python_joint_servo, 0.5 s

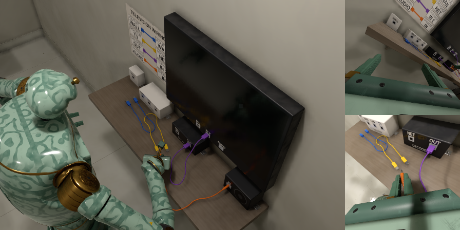R joints 51 45 -77 120 44 -52 -137, 436 -51 877, 45 58 -67, 79 -61 1, 9. L joints -45 59 -28 94 -95 -82 29, 215 418 798, 99 -10 -7, -6 -92 38, 110. Torso joints 337. Base. Camera 47 -850 2169, 33 57 -75, 86 -51 -1
right.servo_j([0.884, 0.778, -1.352, 2.101, 0.760, -0.901, -2.384])
right.gripper.move(0.009)
left.servo_j([-0.777, 1.021, -0.485, 1.637, -1.658, -1.426, 0.505])
left.gripper.move(0.110)
torso.move(0.337)
base.move(0.000, 0.000, 0.000)

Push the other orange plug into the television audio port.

right.servo_j([0.944, 0.987, -1.203, 2.297, 0.858, -1.136, -2.056])
right.gripper.move(0.000)
